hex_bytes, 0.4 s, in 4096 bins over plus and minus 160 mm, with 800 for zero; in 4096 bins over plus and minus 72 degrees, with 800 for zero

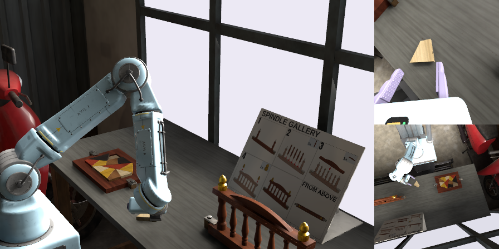R -90 789 1309, 3 69 72, 100 0 -4, 72. Base. Camera 842, 0 36 93, 100 1 0

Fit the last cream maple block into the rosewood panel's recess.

7F97AB99E800800800015800800800
